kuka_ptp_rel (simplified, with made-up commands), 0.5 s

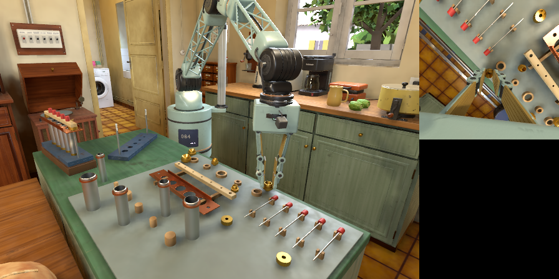R joints -20 52 72 0 56 28, 930 321 49, 0 0 -100, -14 -99 0, 24. Torso joints 38. Base. Camera 1614 143 426, -94 -1 -34, -1 100 0

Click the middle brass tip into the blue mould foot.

PTP_REL {A1 2.59, A2 -6.73, A3 9.62, A4 -0.07, A5 -3.01, A6 -2.05}
GRIP(14.5)
